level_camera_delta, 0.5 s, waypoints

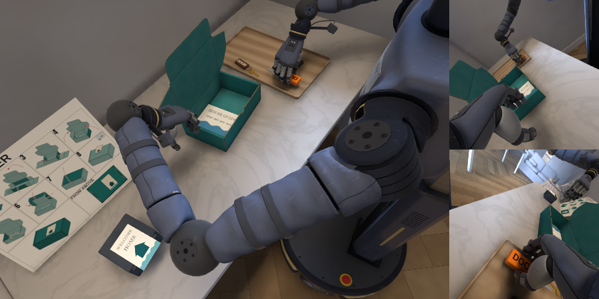R 141 766 779, -2 100 -1, -58 -2 -82, 29, tips 16 25 124, 21 69 126, 4 69 125, -13 68 122, -27 67 109. L -193 643 454, 1 100 0, -65 1 -76, 54, tips 15 -12 125, 21 -81 125, 4 -81 126, -12 -81 121, -28 -84 110. Base. Camera 811, -11 84 53, 99 13 0

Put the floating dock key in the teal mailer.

R431417446500500500486t500518495i500489498m500495499r501496499l500500500 L500500500499499499500t500500500i500501500m500500500r500501500l500500500 B500500500
